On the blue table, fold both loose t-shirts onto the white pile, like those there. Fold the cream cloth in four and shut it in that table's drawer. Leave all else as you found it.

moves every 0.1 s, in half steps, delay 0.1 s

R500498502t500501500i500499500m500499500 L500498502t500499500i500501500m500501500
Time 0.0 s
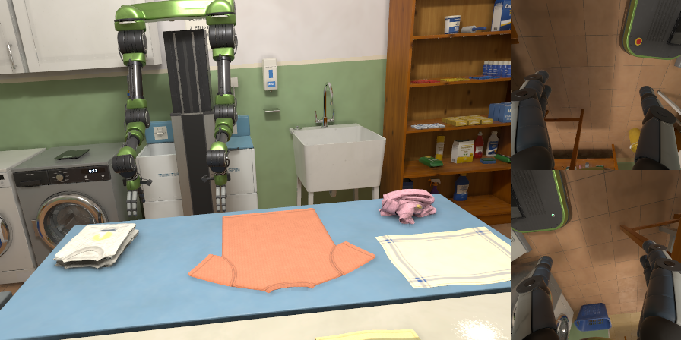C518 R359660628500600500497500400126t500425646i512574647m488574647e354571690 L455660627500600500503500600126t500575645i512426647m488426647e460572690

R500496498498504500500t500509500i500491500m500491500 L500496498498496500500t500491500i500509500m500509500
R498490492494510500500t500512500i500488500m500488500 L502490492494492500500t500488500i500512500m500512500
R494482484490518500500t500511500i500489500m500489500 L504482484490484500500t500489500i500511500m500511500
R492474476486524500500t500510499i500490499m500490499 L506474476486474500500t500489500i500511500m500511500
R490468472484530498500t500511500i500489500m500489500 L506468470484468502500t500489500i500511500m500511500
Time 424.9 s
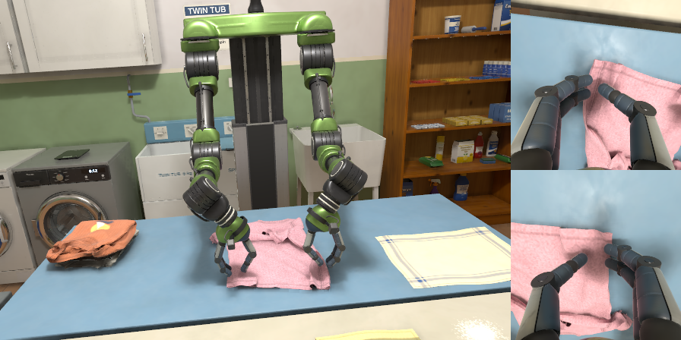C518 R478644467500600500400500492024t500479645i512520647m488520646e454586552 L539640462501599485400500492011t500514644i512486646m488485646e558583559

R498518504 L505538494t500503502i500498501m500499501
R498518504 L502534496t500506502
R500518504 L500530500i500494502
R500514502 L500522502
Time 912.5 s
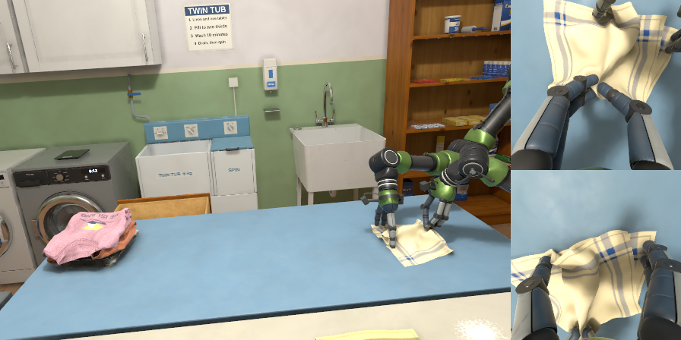C518 R600650519500600501506499600126t500427646i512574646m488574647e684601561 L629639509469594491480503598000t500511646i512495648m488495646e727621478

R502474498502498498500t500498500
R502476498t500498499
hold
R502490500500498500500
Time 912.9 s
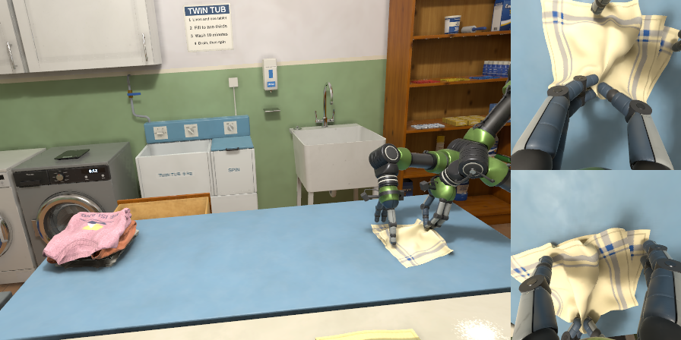C518 R600646519500600502505498600126t500425646i512574646m488574647e683600560 L629639509468594491480503598000t500511646i512495648m488495646e727621478

hold
hold
hold
R502498498t500504500i500495500m500496500
R503498494500498500500t500512500i500488500m500488500
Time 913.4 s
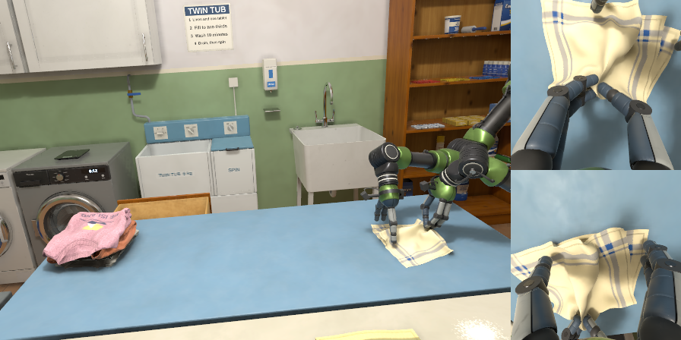C518 R600646519500600502504498600126t500426645i512573647m488573647e683600560 L629639509468594491480503598000t500511646i512495648m488495646e727621478

R503498490500496500500t500512500i500488500
R501498488500494500500t500511500i500489500m500489500
R501498488500494500500t500502500i500498500m500499500
R503498488500494500500t500512501i500490501m500491501
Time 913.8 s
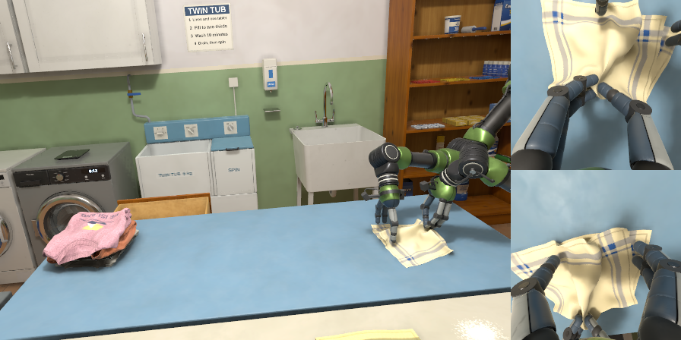C518 R600646517500600502502498600104t500439646i512559647m488560647e682599560 L629639508468594491480503598000t500511646i512495648m488495646e727621478

R503496488500492500500t500504500i500497500m500496500
R503496486500492500500m500497500
R501496486500492500500t500503500i500498500m500498500
R503498486498494500500t500514500i500489500m500491500
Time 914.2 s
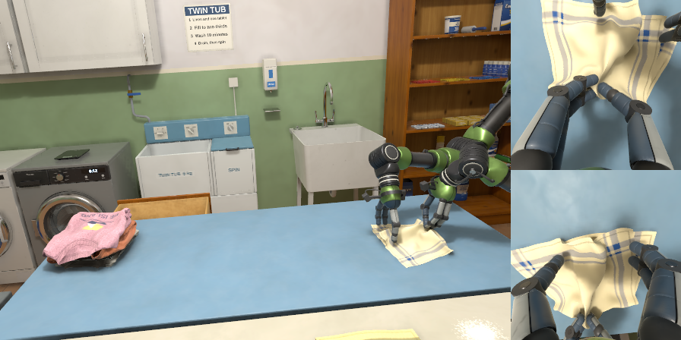C518 R600645515500600502498498600095t500444646i512556647m488556647e681597558 L629639509468594491480503598000t500511646i512495648m488495646e727621478

R501498488498494500500t500502500i500498500m500499500
R501498488500494500500t500495499i500503499m500502499
R501496490500494500500t500491499
R503498490500494500500
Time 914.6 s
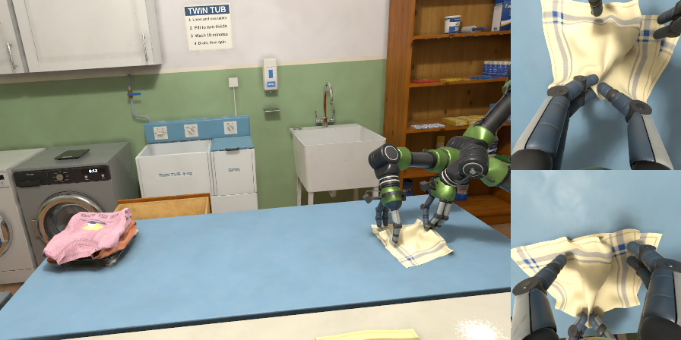C518 R600645513500600502494498600093t500445646i512554647m488555647e680596557 L629639509468594491480503598000t500511646i512495648m488495646e727621478

Ri500502500
R503498494
hold
hold
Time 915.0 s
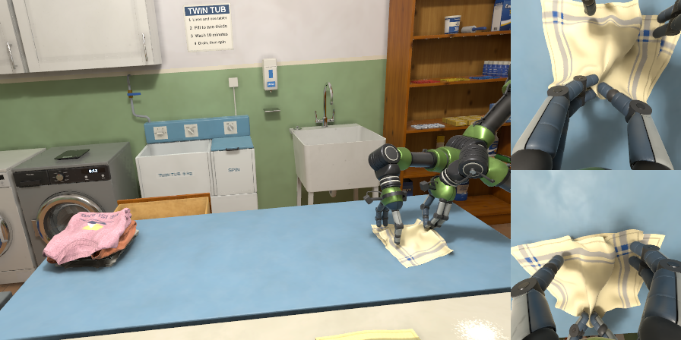C518 R600645512500600502492498600096t500443645i512556646m488556646e680596557 L629639508468594491480503598000t500511646i512495648m488495646e727621478

hold
R502500500
R502504500
R504508500
R504512500500498502500
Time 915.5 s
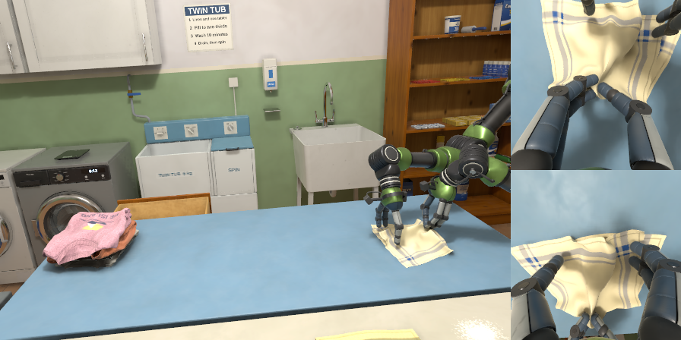C518 R600646512500600502492498600096t500443645i512556647m488556646e680596557 L629639508468594491480503598000t500511646i512495648m488495646e727621478

R504516500
R502516498
R502514498
R502512498
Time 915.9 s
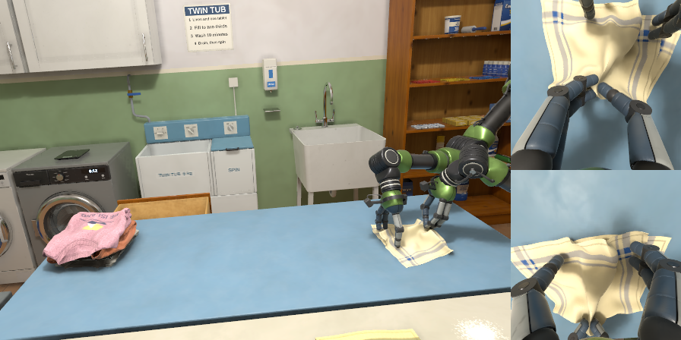C518 R600649511500600502492498600096t500443645i512556647m488556646e680596557 L629639509468594491480503598000t500511646i512495648m488495646e727621478

R502508500
R504506500
hold
hold
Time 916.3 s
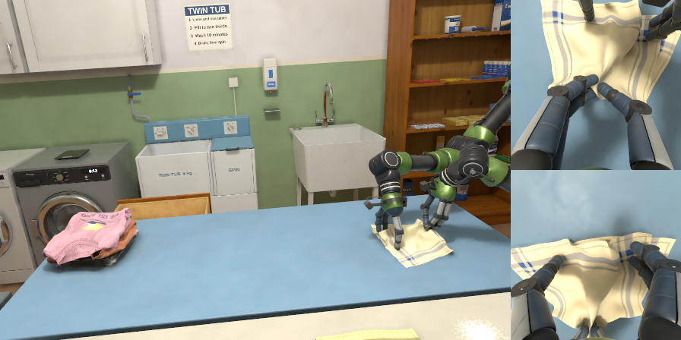C518 R600650511500600502492498600096t500443645i512556647m488556646e681596557 L629639508468594491480503598000t500511646i512495648m488495646e727621478

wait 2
R502500500
R502502500
R502504500
R502504500
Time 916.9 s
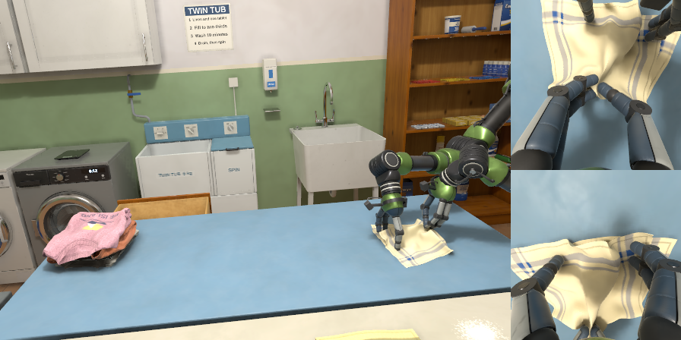C518 R600650511500600501492499600096t500443645i512556647m488556646e681596557 L629639508468594491480503598000t500511646i512495648m488495646e727621478

R502504500
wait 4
R502502502t500491500i500508500m500507500
R502502504t500480499i500515500m500512501
R501502508t500477498i500522498m500516500
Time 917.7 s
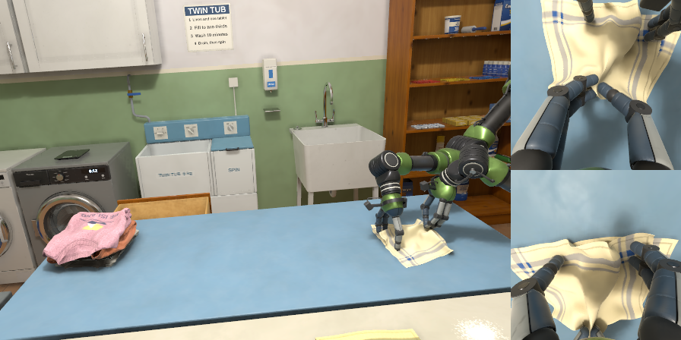C518 R600650511499600501491499600103t500440645i512560647m488559647e681596557 L629639509468594491480503598000t500511646i512495648m488495646e727621478

R503502508t500483498i500513500m500512500
R503502508i500504500
R503500508t500499500
R501500510t500502501
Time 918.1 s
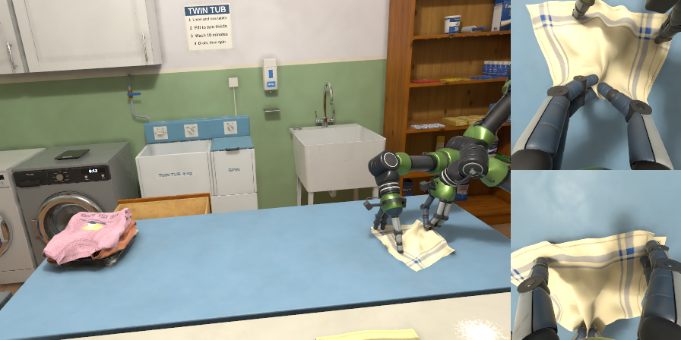C518 R600651512499600501491499600126t500418643i512576646m488574647e681597558 L629639508468594491480503598000t500511646i512495648m488495646e727621478

R501502510t500504502i500499500
R501502510t500505502
R501504510500500500500t500506503
R503504510t500506503
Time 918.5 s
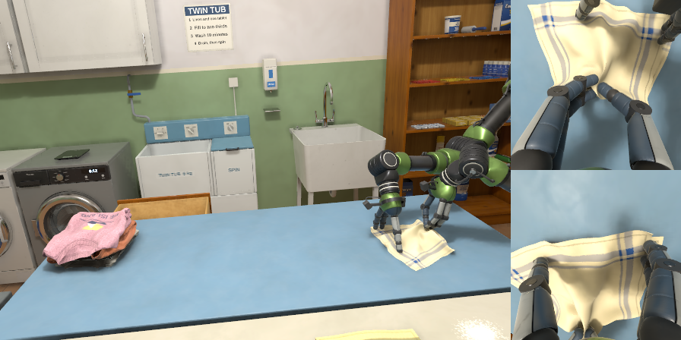C518 R600651514499600501492499600126t500420644i512574647m488574647e681597558 L629639508468594491480503598000t500511646i512495648m488495646e727621478

R503502510t500506502
R503502510t500507502
R501504510t500507502
R501504508t500506502
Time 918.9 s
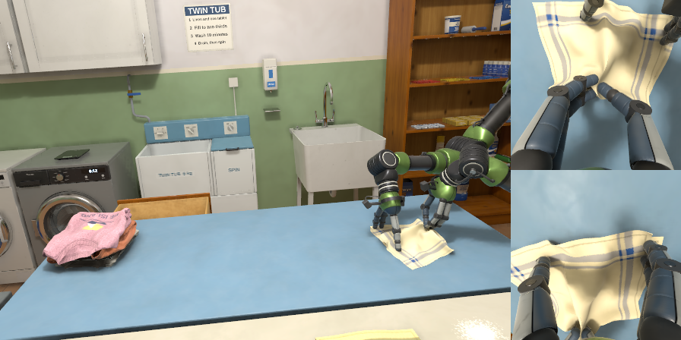C518 R600651515499600500492500600126t500423645i512574646m488574647e681597559 L629639508468594491480503598000t500511646i512495648m488495646e727621478

R501502506t500506502m500500499
hold
Rm500501499
Rm500501500
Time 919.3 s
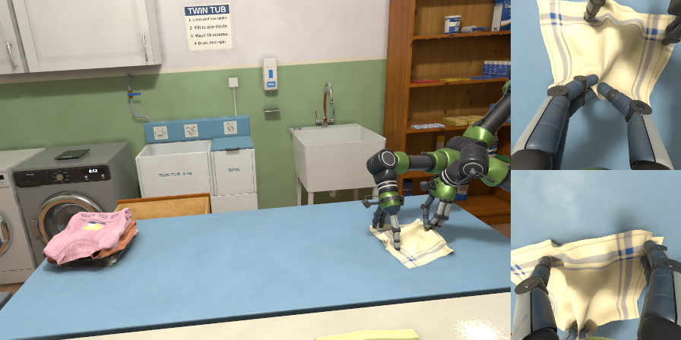C518 R600651516500600500492500600126t500426645i512574646m488574646e681597559 L629639508468594491480503598000t500511646i512495648m488495646e727621478

hold
Rt500503502
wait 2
R502492500
R502480500504502500500t500503501
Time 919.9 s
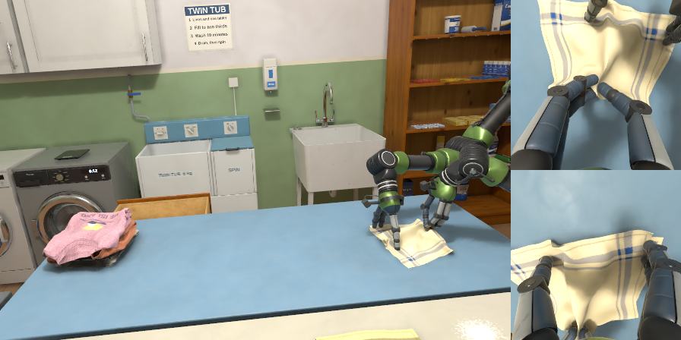C518 R600650516500600500492500600126t500426646i512574646m488574646e681597560 L629639509468594491480503598000t500511646i512495648m488495646e727621478

R502470498
R502464498504502500500t500500499
R504472498t500497499
hold
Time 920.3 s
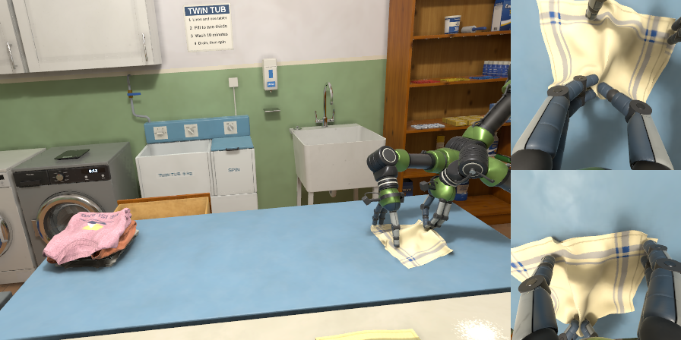C518 R600647516500600502493498600126t500428647i512574646m488574646e681597559 L629639509468594491480503598000t500511646i512495648m488495646e727621478

Rt500497499
hold
hold
hold
hold
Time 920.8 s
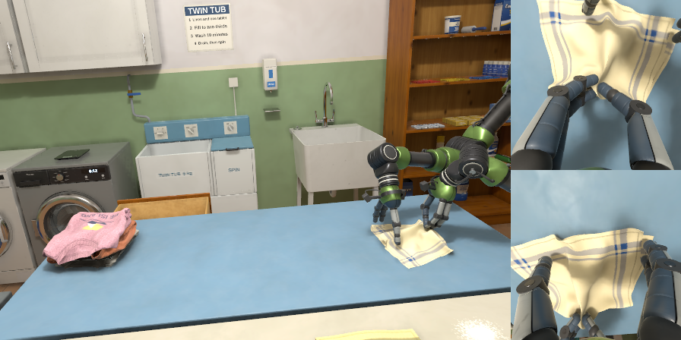C518 R600645516500600502493498600126t500425645i512574646m488574646e681597559 L629639509468594491480503598000t500511646i512495648m488495646e727621478

R502496498t500509500i500491500m500491500
R502496496t500512500i500488500m500487500
R503496492t500512500i500488500m500488500
R503496490t500511500i500489500m500489500
R503496488500498500500t500511500i500489500m500488500
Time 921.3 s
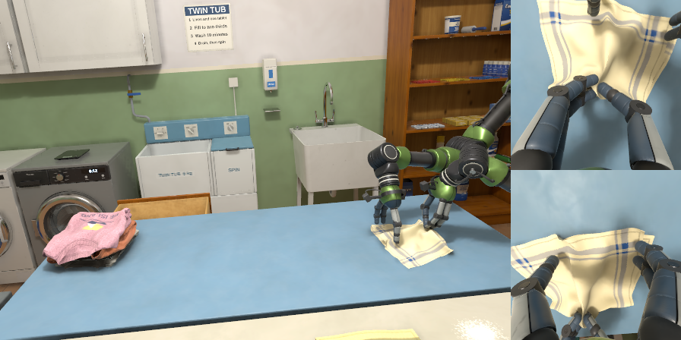C518 R600645515500600502493498600105t500438646i512560647m488560647e681597558 L629639509468594491480503598000t500511646i512495648m488495646e727621478

R503496488t500511500i500489500m500488500
R503496488t500511500i500489500m500489500
R503496488t500511500i500490500m500495500
R503496488498500500500t500507500i500495500m500495500
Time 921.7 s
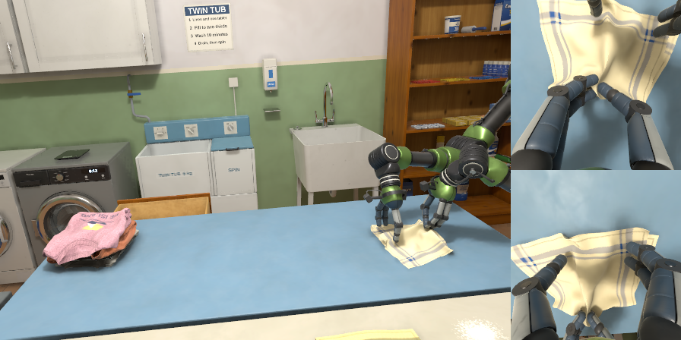C518 R600645513500600502492498600079t500451646i512547647m488548647e680596557 L629639508468594491480503598000t500511646i512495648m488495646e727621478

R503496488t500501500
R503496488t500505500i500496500m500495500
R503496488t500515498i500488499m500488499
R503496486t500503500i500497500m500497500
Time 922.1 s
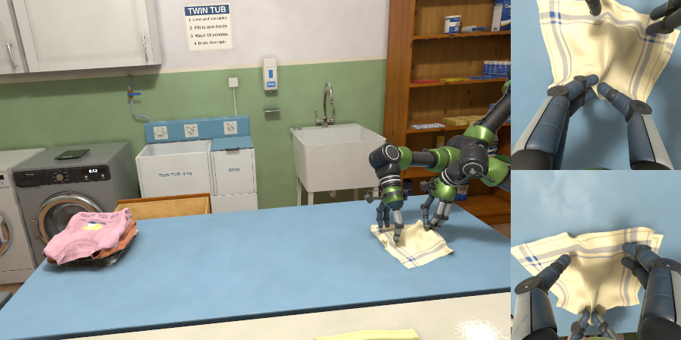C518 R600644511500600501492499600066t500459646i512542647m488542647e680596557 L629639509468594491480503598000t500511646i512495648m488495646e727621478

R503498486500498500500t500497500i500501500m500501500
R503498486
R503498488500496498500
R503498488
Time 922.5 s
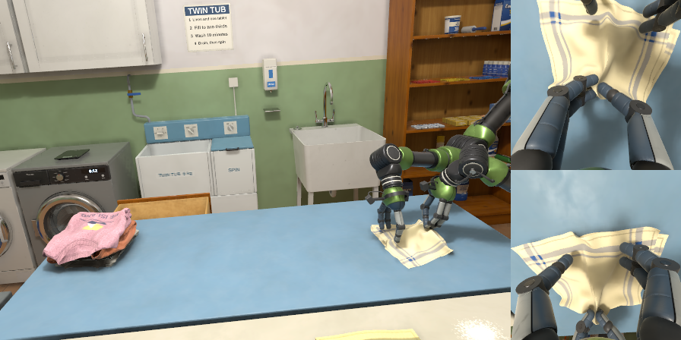C518 R600644509500600501491499600069t500456646i512542647m488543647e680595555 L629639508468594491480503598000t500511646i512495648m488495646e727621478

R503498488500496498500
R503500488
R503500488500496500500
R503500488
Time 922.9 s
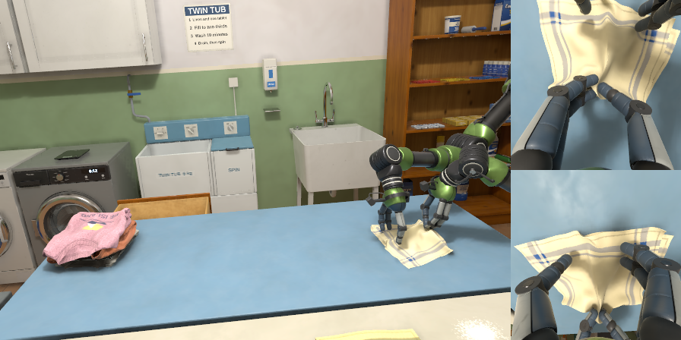C518 R600644507501600502489498599070t500456646i512542647m488543647e679593554 L629639508468594491480503598000t500511646i512495648m488495646e727621478

R503498488500496500500
R505500488
R505500490
R505500492
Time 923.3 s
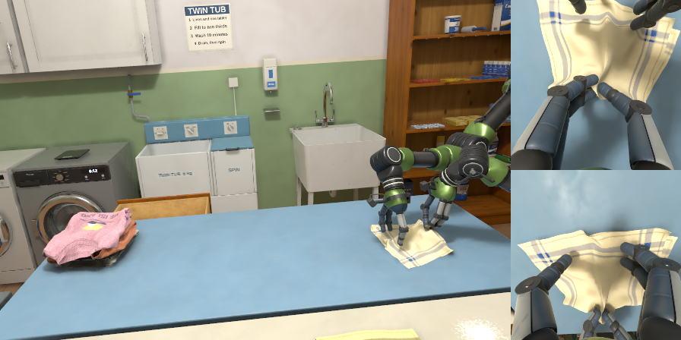C518 R601645505501600502487498599070t500456646i512542647m488543647e678592553 L629639508468594491480503598000t500511646i512495648m488495646e727621478

R503498494500498500500
hold
hold
hold
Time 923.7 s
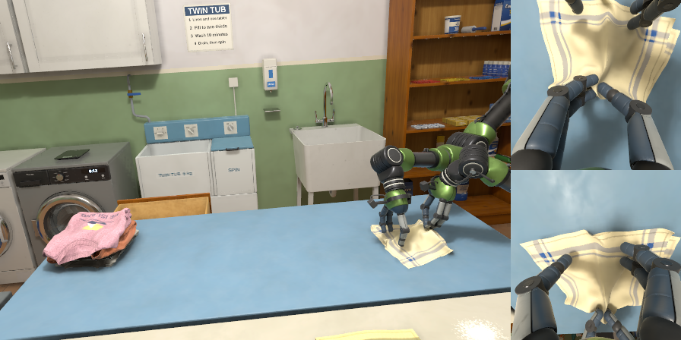C518 R601645504501600502486498599070t500456646i512542647m488543647e678592553 L629639508468594491480503598000t500511646i512495648m488495646e727621478

R502502502
R502506502
R504512502
R504514500
R504518500498502498500
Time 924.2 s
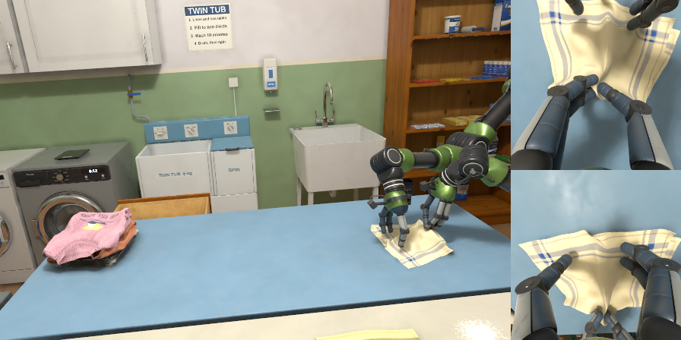C518 R601646504501600502486498599070t500456646i512542647m488543647e678592553 L629639508468594491480503598000t500511646i512495648m488495646e727621478

R502518500
R502516502
R502514502500500500500
R502510500
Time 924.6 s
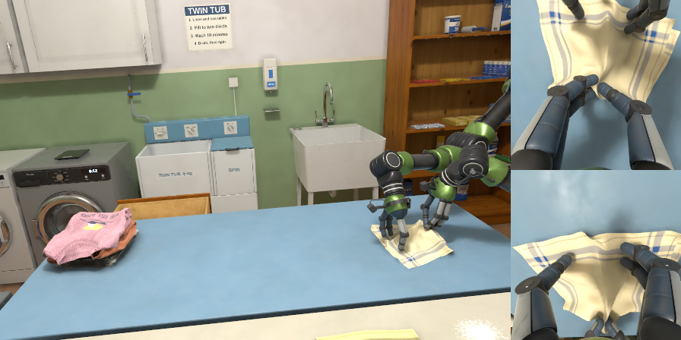C518 R601649504503600501487499599070t500456646i512542647m488543647e678592553 L629639508468594491480503598000t500511646i512495648m488495646e727621478

R504506500
hold
hold
hold
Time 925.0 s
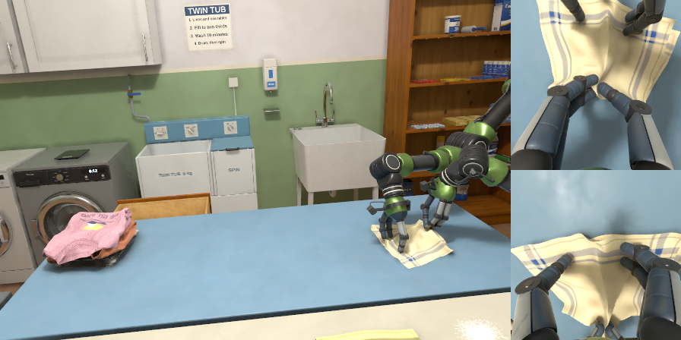C518 R601650504502600501487499599070t500456646i512542647m488543647e678592553 L629639508468594491480503598000t500511646i512495648m488495646e727621478

R502500500
R502506500
R502510500
R504516502
R504518502
hold
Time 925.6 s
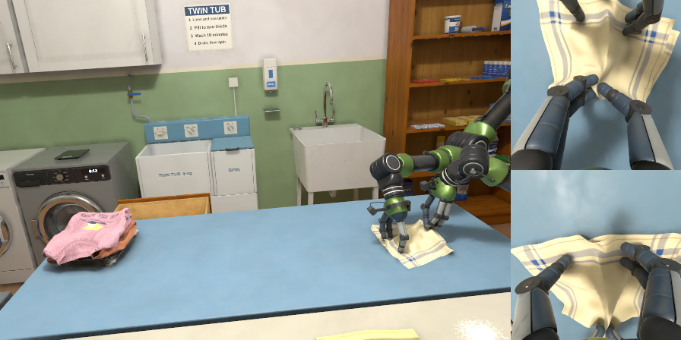C518 R601651504502600501487499599070t500456645i512543646m488543647e678591553 L630639509468594491480503598000t500511646i512495648m488495646e727621478

R504516502
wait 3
Ri500500501
hold
hold
Rt500508500i500491501m500492500
Rt500512500i500488501m500488500
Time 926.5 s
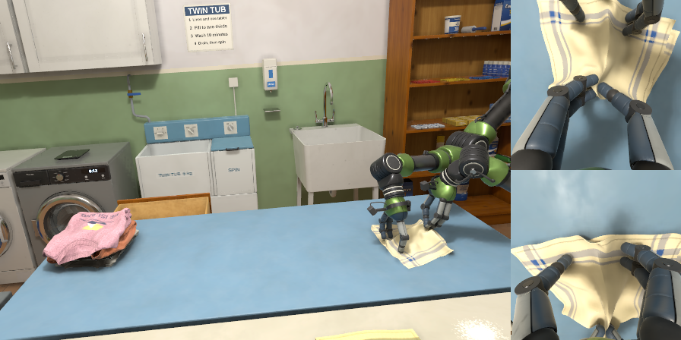C518 R601651504502600501487499599070t500456645i512543646m488543647e678591553 L630639509468594491480503598000t500511646i512495648m488495646e727621478

R504514502t500512500m500488500
Rt500512500i500493500m500488500
Rt500505500m500496500
Rt500516496i500487498m500488497
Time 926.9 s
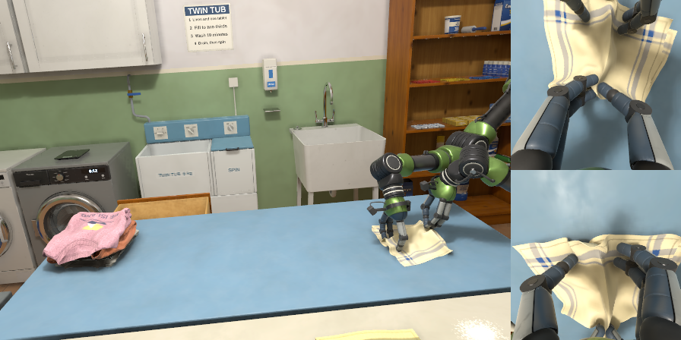C518 R601650504501600501487499599049t500467645i512537646m488530647e678591553 L630639509468594491480503598000t500511646i512495648m488495646e727621478

Rt500525492i500478496m500481495
R504516502t500527490i500476495m500479494
R504512500t500520493i500480496m500482495
Rt500508499i500490500m500490499
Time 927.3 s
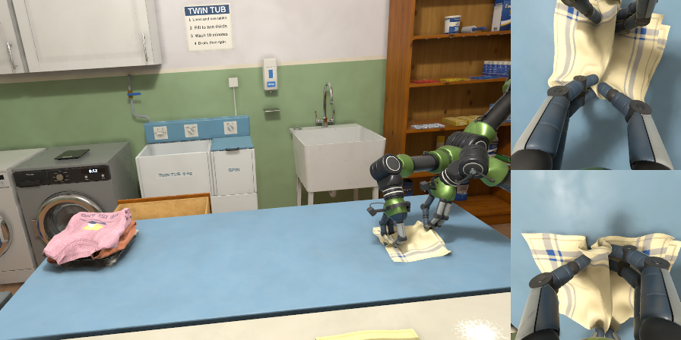C518 R601652504502600502487499599008t500491638i512517642m488514642e678591553 L629639509468594491481503598000t500511646i512495648m488495646e727621478

R506510499t500499503i500498502m500497501
R506512501t500497504i500501503m500499502
Rt500496503i500502503m500500502
R506516501t500496503i500503503m500501502
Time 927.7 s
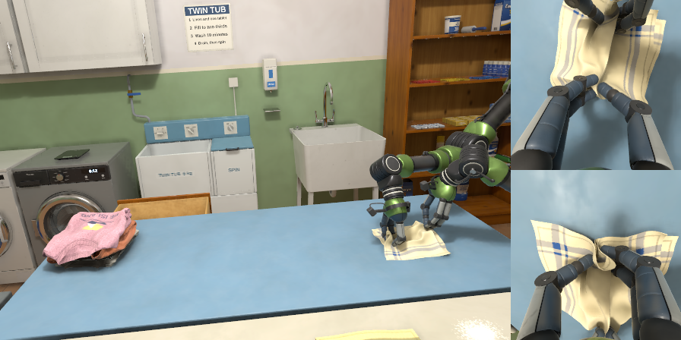C518 R601651504502600501487499599007t500489641i512514643m488512643e678591553 L630639509468594491480503598000t500511646i512495648m488495646e727621478

Rt500496503i500504503m500502502
Rt500495503
Rm500503502
Ri500504503
R506518501
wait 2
R506516501t500501500i500500501m500498500
R506514501t500509496i500493498m500491497
R506512501t500518491i500486495m500484494
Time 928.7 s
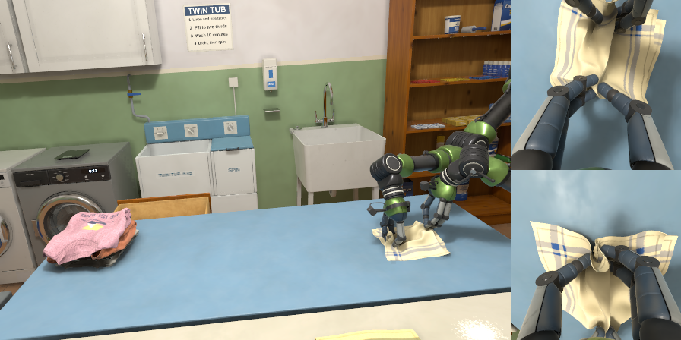C518 R601651504501600501487499599008t500488643i512514644m488512645e678591553 L630639509468594491480503598000t500511646i512495648m488495646e727621478

R506510501t500519490i500485495m500483493
R506508501
hold
Ri500486495
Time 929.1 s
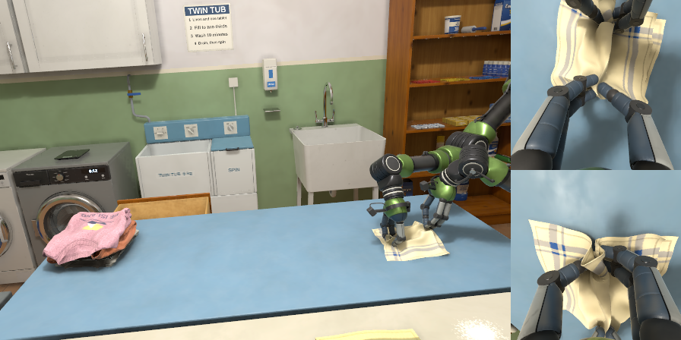C518 R601651504502600501487499599001t500492641i512511643m488509644e678591553 L629639509468594491480503598000t500511646i512495648m488495646e727621478

hold
Rt500517491
Rm500485494
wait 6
R504506500
R504502500
R502494500
R502488500
R500482502 L502496500
R500476502
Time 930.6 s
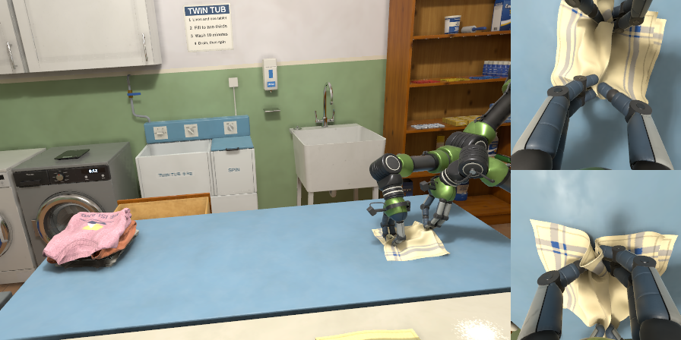C518 R601650504502600501487499599001t500492641i512511644m488509644e678591553 L629639508469594491480503598000t500511646i512495648m488495646e727621478

R500474502t500517491m500484493
R500474500i500486495 L502496500500502498500
R500474500 L502494500
R500474500 L500492500502502498500
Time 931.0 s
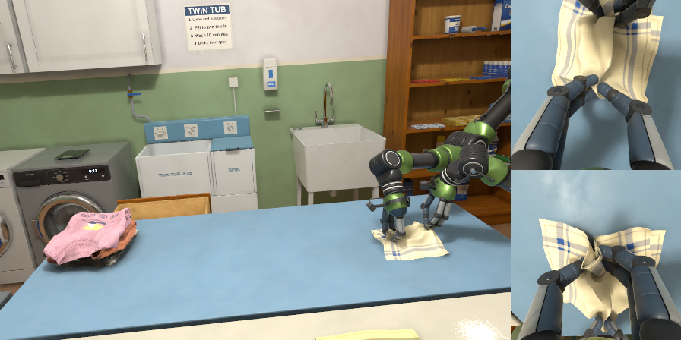C518 R600646504502600501487499599000t500492641i512510644m488509645e677591553 L629638508469595491481503598000t500511646i512495648m488495646e726621478

R500474500t500518491i500486494 L502492500502502498500
R500474500m500483492 L502490500500502496500
R500474500 L502488500500502496500
R500476500 L502486500500502496500
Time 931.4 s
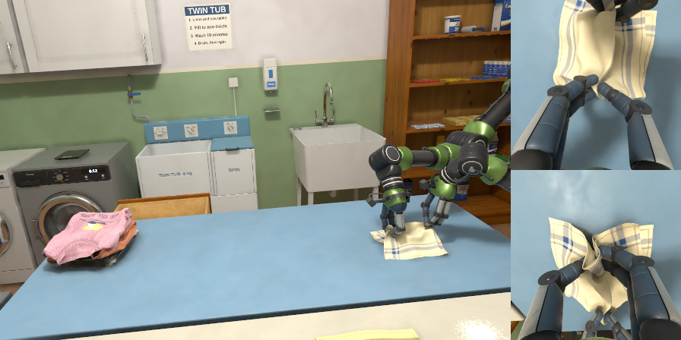C518 R600642504502600501487499599000t500492642i512510644m488509645e677590553 L629637508470595492482503598000t500511646i512495648m488495646e725621478

R500476500 L502486500500502496500
R500476500t500518490 L502484500500502496500
R500478500 L502484500
R500482500 L502486500
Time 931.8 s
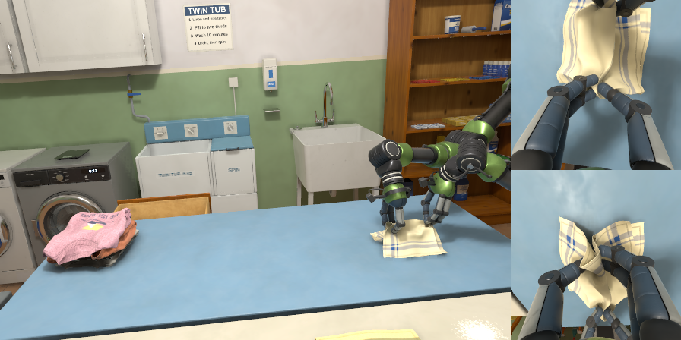C518 R599639504502600501487499599000t500492642i512510644m488509645e676590552 L629635508472596493483503599000t500511646i512495648m488495646e723620478

R502486502 L504488500500502498500
R502488502
L502494500
hold
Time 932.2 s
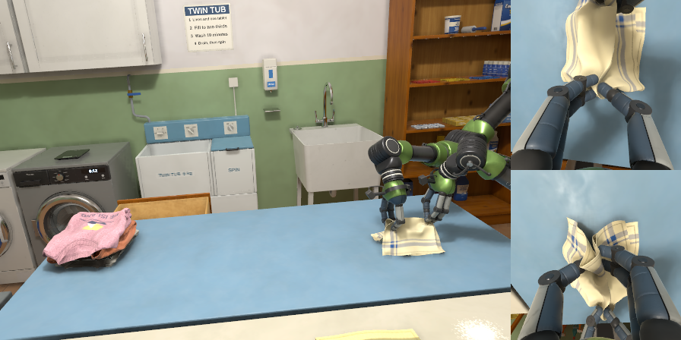C518 R599637504502600501487499599000t500492642i512510644m488509645e676589552 L630633508473596493484503599000t500511646i512495648m488495646e722620478

hold
hold
R502494500 L502494500
R502490500 L502488498502500500500
R502482500 L502480498502502498500
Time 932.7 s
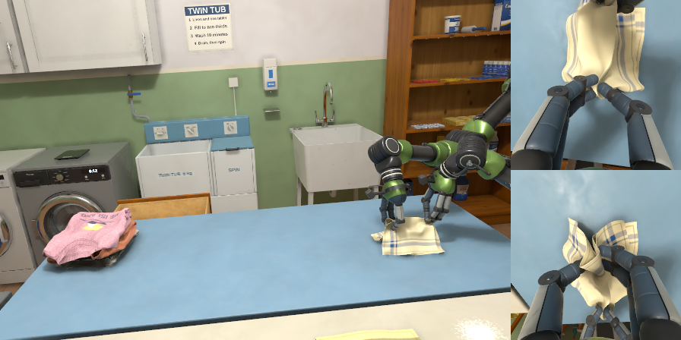C518 R599636504502600501487499599000t500492642i512510644m488509645e676589552 L630632508473596493484503599000t500511646i512495648m488495646e722619478

R502478500500502500500 L504474498
R502472500 L504470498502504498500
R502470502 L504468500504504498500
R502470502 L504468500504504498500
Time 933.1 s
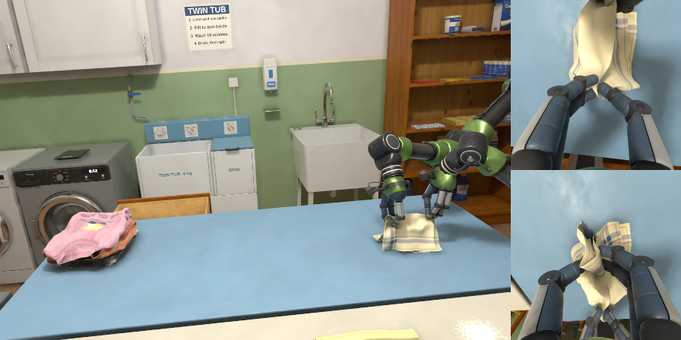C518 R599633504502600501488499599000t500492642i512510644m488509645e676589552 L630628508474596495486501599000t500511646i512495648m488495646e720619478

R502470502498502498500 L504468500504504498500
R502470502 L504468500
R504470502 L504466500500504500500
R506470503500502500500 L506466501
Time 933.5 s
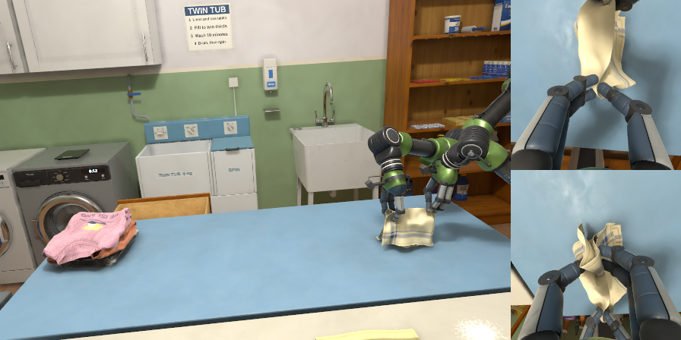C518 R599628504503600501488500599000t500492642i512510644m488509645e675588552 L630623508475597497488500599000t500511646i512495648m488495646e717617478

R508470505500504500500 L510468501500504500500
R508470505 L512468501
R510470505 L512468501
R512470505500502500500 L512468503500502500500
